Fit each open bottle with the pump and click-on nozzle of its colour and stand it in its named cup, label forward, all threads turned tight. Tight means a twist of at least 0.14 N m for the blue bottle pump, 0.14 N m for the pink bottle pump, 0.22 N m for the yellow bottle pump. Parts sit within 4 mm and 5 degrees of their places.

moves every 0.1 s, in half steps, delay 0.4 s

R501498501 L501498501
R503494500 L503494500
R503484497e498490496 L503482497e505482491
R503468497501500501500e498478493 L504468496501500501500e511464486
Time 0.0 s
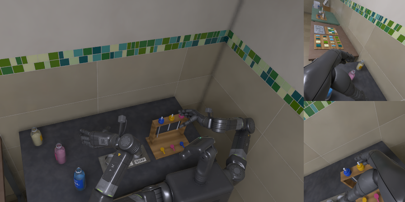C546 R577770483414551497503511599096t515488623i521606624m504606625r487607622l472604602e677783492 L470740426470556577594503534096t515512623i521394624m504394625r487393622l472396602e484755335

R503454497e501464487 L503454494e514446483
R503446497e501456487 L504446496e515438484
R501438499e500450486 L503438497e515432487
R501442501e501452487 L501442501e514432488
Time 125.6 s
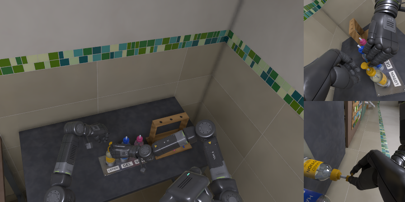C546 R489799443456553573412493452000t515537625i517555626m506545565r490542557l478541552e599737438 L477789448513598512422518440003t515463624i524444625m506444626r490460566l478461559e447767356

Rt503509497
hold
hold
hold
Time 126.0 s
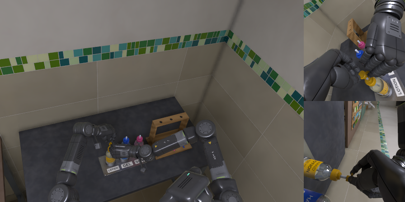C546 R489799443456553573413493452000t515537625i517555626m506545565r490542557l478541552e599738438 L484794451513598512422518440003t515463624i524444625m506444626r490460566l478461559e450769359

hold
L503496500
hold
hold
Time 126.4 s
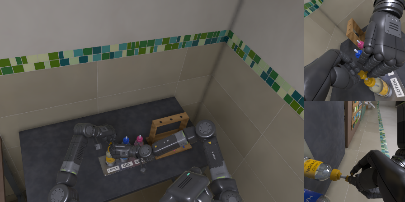C546 R489799443456553573413493452000t517537625i517555626m506545565r490542557l478541552e599738438 L484794450513598512422518440003t515463624i524444625m506444626r490460566l478461559e449769358

L504498498
hold
Rt500509498
hold
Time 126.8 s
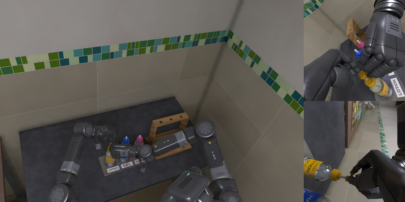C546 R489799443456553573413493452000t517537625i517555626m506545565r490542557l478541552e599738438 L484794451513598512422518440003t515463624i524444625m506444626r490460566l478461559e450769358

R500498500501500499500 L501500501
R497498500503500497500 L500504503
R497498500 L500504503
L500504500
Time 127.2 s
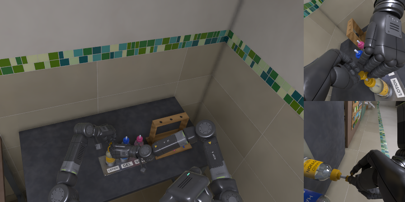C546 R489799443456553573413493452000t516537625i517555626m506545565r490542557l478541552e599738438 L484794451513598512422518440003t515463624i524444625m506444626r490460566l478461559e450769359

R501500499 L501504499
R501502499 L504506498
L504508498
L501508499
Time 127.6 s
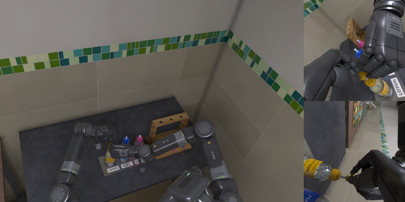C546 R488799444457553573412495452000t516537625i517555626m506545565r490542557l478541552e598737437 L484795451513598512422518440003t515463624i524444625m506444626r490460566l478461559e450770359

R503500500 L501510499
R503502500t501507498i500493498 L501510499
R504504498t501502499i500497499 L501514499
R503506500t500499500i501500500 L501520499
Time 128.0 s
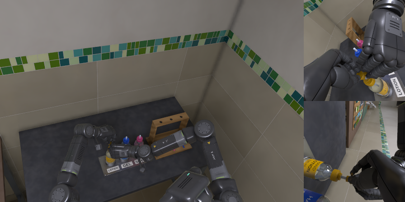C546 R488800444457553573412495452000t515537625i517555626m506545565r490542557l478541552e598738437 L484797451513598512422518440004t515463625i524444625m506444626r490460566l478461559e450771359

R503506500t501498500i501501500 L501524499t500499500i500501500
Rt501498500i500502500 L500528497
Rt501497500i500502499 L500532497
Rt500495500i499505499m500500501r500499501l500500501 L500538497
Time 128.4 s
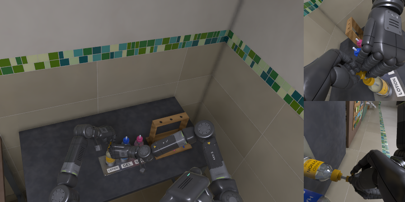C546 R488800444457553573412495452000t515537625i516556627m506545565r490542557l478541552e598738437 L484798451513598513422518440004t515462624i524443626m506444626r490460566l478461559e450771359

Rt500494499i499506499m500498504r500500502l500500503 L500542497i500503499
Rt500496500m500499503r500498506l500499503 L500544500t501501500i499504498
Rt500499500m500497505 L500542500t501502500i499505498
R501498501t500499500i499502500m500499504r500500504l500500502 L500538500496502502500t501503501i499506498
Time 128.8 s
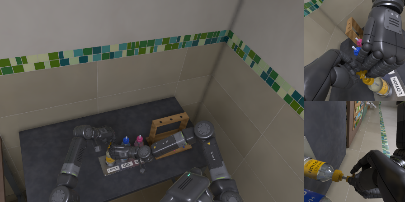C546 R489801443457553573412495452003t515534625i517558626m506545565r490542557l478541552e598739438 L483798451514598514422519440003t515461624i524442626m506444626r490460566l478461559e450772358

R510494487t500499500r500500502l500500502 L501530501i498507498
R519484471m500500502r500500502 L501518501t501502501i498505498m500501499
R522466463m500501502r500500502l500500502 L504508501t501496499i498506498m500504498r500500499l501500499
R519452468r500500502l501500501e508450491 L504496501r500500497l501500498
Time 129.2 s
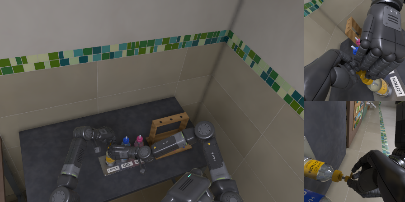C546 R489801443457552573412495452009t515530625i516564625m506542570r490540563l478540555e598739438 L483799451514598514422520441003t514461623i525441626m506445625r490460566l478461559e450773358

R511460480l501500501 L504484498
Rm500501501 L497470494t502494498r500500497l500500497
Rl500499501 L474458486t500503501i500500501m500496502r500500502l500500502
L450454480i501498501r500500502l500500502
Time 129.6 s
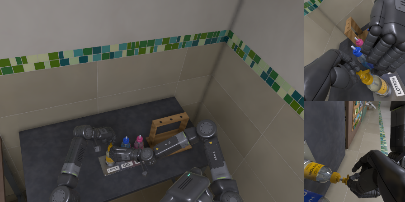C546 R492797438457553573412495452010t515529625i515565625m507543573r490540565l478540558e599737437 L484799451514598513422518441002t514461624i524441626m506447624r490460565l479461559e450772358

R503498497 L432456476l500500502e478470482
Rl501500501 L433460478r500500502l500500501
L454476484r500500501
L481486493
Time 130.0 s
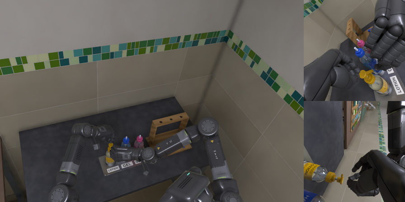C546 R493794436457553573412495452011t515529625i515565625m507543574r490540566l478540559e600731436 L481794450513598512421518441000t515459623i523445625m506446625r490460564l479461558e450770358

hold
hold
hold
hold
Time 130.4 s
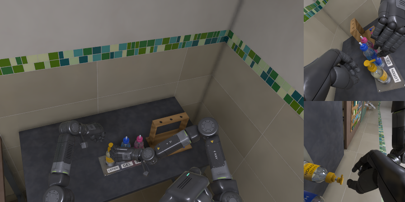C546 R492794436457553573412495452011t515529625i515565625m507544574r490540566l479539560e600731436 L469788446514598512422518441003t515462624i524444625m506444626r490460566l479461559e446766355

L531512508499504507500
L560524516497508511500
L578534522496512513500
L567532520495510511500
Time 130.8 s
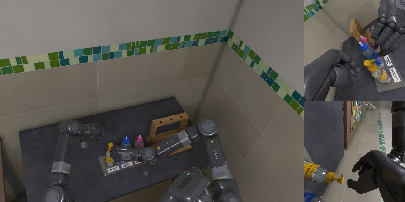C546 R493794436457553573412495452011t515529625i515565625m507544574r490540566l479539560e600731436 L469788447513598512421518441003t515462624i524444625m506444626r490460566l479461559e446765355

L550532514
L530530509499502504500
L514524502
L506516500
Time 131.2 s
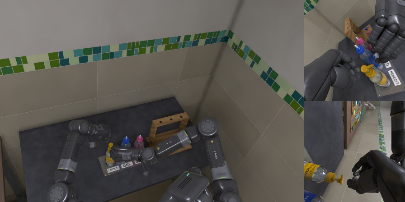C546 R493794436457553573412495452011t515529625i515565625m507544574r490540566l479539560e600731436 L479793450508599510417512445003t515462624i524444625m506444626r490460566l479461559e449766359

L500514497
L500516497
L497522497500496500500
L497530497499492501500
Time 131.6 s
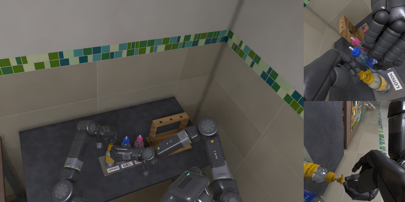C546 R493794436457553573412495452011t515529625i515565625m507544574r490540566l479539560e600731436 L484799451505600508416509446003t515462624i524444625m506444626r490460566l479461559e452769362

L496536496499488501500t501500500
L496542496499488501500
hold
Lt502501501i499500501
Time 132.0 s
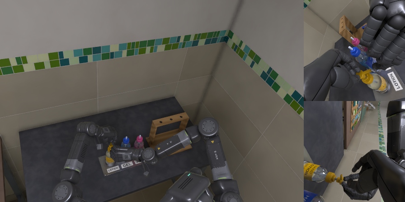C546 R493793436457553573412495452011t515529625i515565625m507544574r490540566l479539560e600731436 L484799451506599509417510445003t514462624i524444625m506444626r490460566l479461559e452769362

L496534499t503501501
L497524500m500500499
L499512501e500494503
L499500501t504502501e499488504
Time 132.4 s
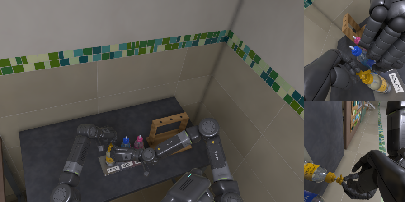C546 R493793435457552573412495452011t515529625i515565625m507544574r490540566l479539560e600731436 L484799451506599511421512440003t513462624i524444625m506444626r490460566l479461559e451771360

L497486500m500500501
L493472496t503502501m500500501
L474456486501500496500t501501500
L450450480503500491500t499499500
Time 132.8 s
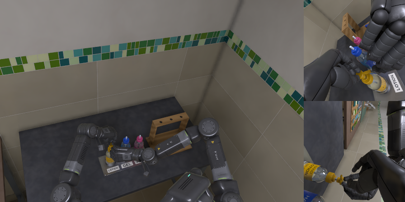C546 R493794436457553573412495452011t515529625i515565625m507544574r490540566l479539560e600731436 L484799451505599510420510440003t514462624i523445626m506444625r490460566l479461559e451769360

L430456475505500489500t498499499i501500499
L427460478505500489500
L452476484503500491500
L481486493501500496500
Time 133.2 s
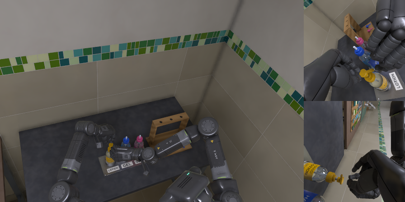C546 R493794436457553573412495452011t515529625i515565625m507544574r490540566l479539560e600731436 L481794450507599510421511440004t517463625i523444626m506444626r490460566l479461559e450767360

L501496499
hold
hold
R538510512 L501482499
